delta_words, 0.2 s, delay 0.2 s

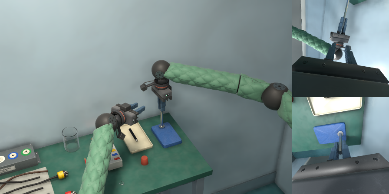R 44 1228 1633, 0 100 0, -47 0 88, 12. L -57 1121 1498, 60 19 78, -79 0 61, 29. Camera 1364, -1 58 81, 100 2 0

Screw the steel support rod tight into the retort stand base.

R away 1 cw 24 close 12 L right 0
